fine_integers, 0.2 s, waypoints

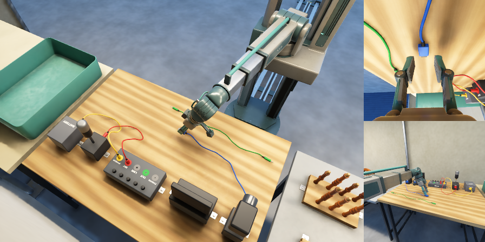R 690 -227 46, -2 -42 -91, 100 -6 0, 37. Base. Camera 1201 61 954, -49 -28 -83, -49 87 -1
69043,-22685,4552,20498,19216,-4479,3694,0,0,0

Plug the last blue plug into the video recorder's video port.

69037,-22683,2350,20537,19188,-4482,3695,1,0,0
